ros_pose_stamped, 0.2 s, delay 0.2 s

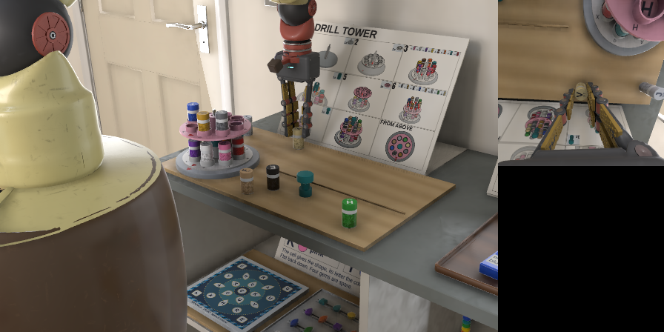R 723 141 60, 0 0 -100, -10 99 0, 26. Base. Camera -297 -745 550, 64 66 -40, 71 -71 -5
pose: {position: {x: 0.7229, y: 0.1414, z: 0.0596}, orientation: {x: 0.051, y: -0.999, z: 0.001, w: 0.002}}
gripper: {position: 0.0255}
base: {forward: 0.0000, left: 0.0000, turn_left: 0.000}

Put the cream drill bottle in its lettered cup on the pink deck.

pose: {position: {x: 0.7218, y: 0.1415, z: 0.0649}, orientation: {x: 0.051, y: -0.999, z: 0.000, w: 0.002}}
gripper: {position: 0.0167}
